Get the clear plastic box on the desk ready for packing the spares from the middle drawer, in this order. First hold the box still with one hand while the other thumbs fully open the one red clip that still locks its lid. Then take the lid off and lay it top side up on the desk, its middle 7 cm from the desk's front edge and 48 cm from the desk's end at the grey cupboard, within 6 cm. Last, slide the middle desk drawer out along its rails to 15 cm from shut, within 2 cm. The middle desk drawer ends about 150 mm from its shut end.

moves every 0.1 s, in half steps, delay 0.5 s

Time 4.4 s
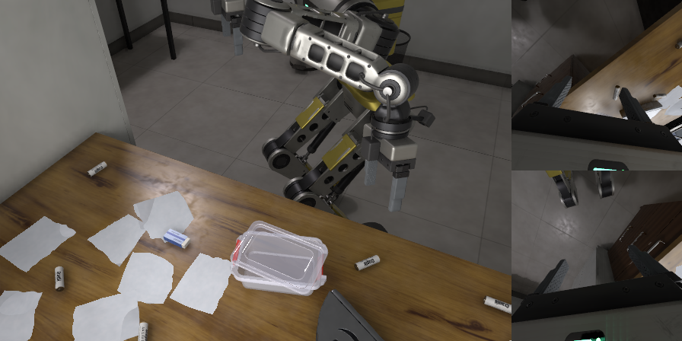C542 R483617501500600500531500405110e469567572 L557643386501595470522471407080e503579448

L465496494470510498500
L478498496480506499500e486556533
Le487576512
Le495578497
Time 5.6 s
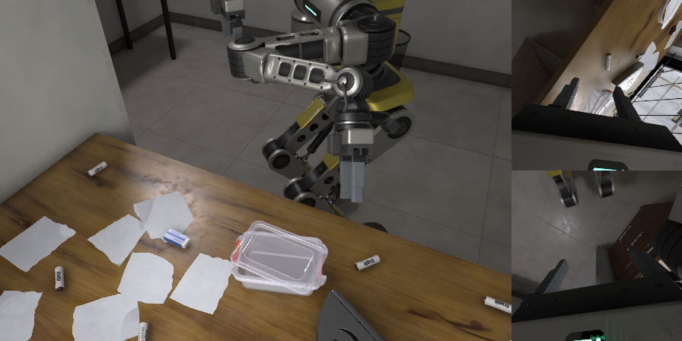C542 R483617501500600500531500405110e469567572 L544642383498576435509436424063e494614467

Le540570478
Le545566478
L498500499497502501492e545562482
L484498496487506500500e533550514
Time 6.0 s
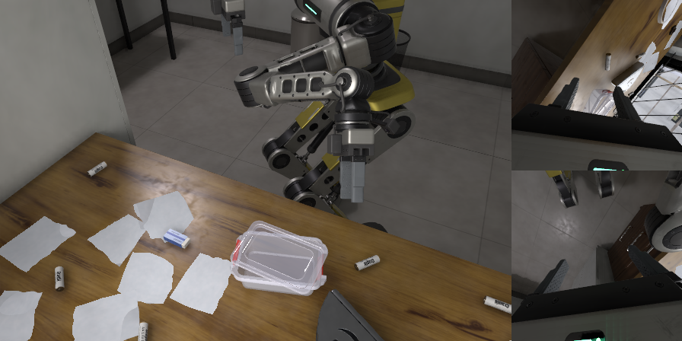C542 R483617501500600500531500405110e469567572 L544642383498576435509436424063e500632464

L470496494474508498492e521540553
L462496495468510497500
L461494494465512498491
L465494494465510498500e544544564
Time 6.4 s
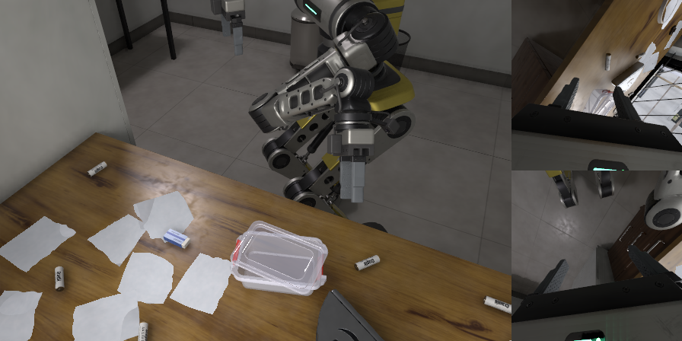C542 R483617501500600500531500405110e469567572 L544642383497575434508434425055e509647460

L471494495470510498500e561554548
L483498498482506500500e565552517
L494498499493502501500e562546488
Le561540472
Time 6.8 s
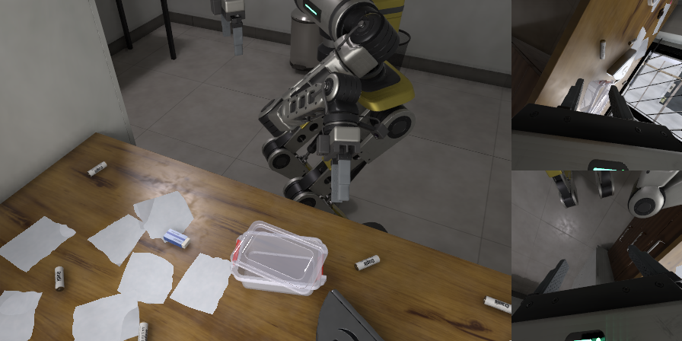C542 R483617501500600500531500405110e469567572 L536641381493557418502418443038e514655474

Le564536467
Le564532465
L498500499496502500492e564528474
L490498497483506498500e559524507
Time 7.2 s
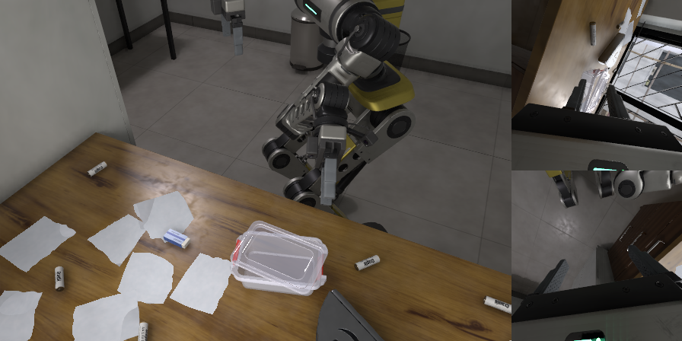C542 R483617501500600500531500405110e469567572 L533640381490547412499412453038e527666478

L486496497477508497500e554518527
L489498499485506499500e547514513
Le544510488
L496500498497500501496e546510480
